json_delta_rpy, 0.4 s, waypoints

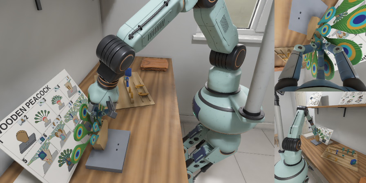R 497 355 219, 35 -18 -92, 94 5 34, 0, tips 0 -10 145, 5 5 146, -5 5 146. Base. Camera 312 805 595, 9 -85 -52, -99 -11 2

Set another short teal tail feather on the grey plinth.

{"arm": {"position": {"x": 1.0, "y": -0.7, "z": -6.7}, "rotation": {"roll": 0.0, "pitch": -0.2, "yaw": 0.0}, "grip": 0.22, "thumb": {"thumb_x": 0.0, "thumb_y": 24.0, "thumb_z": -15.8}, "index": {"index_x": -29.3, "index_y": -19.1, "index_z": -28.6}, "middle": {"middle_x": 29.6, "middle_y": -20.1, "middle_z": -28.8}}, "base": {"forward": 0.0, "left": 0.1, "turn_left": 0.0}}
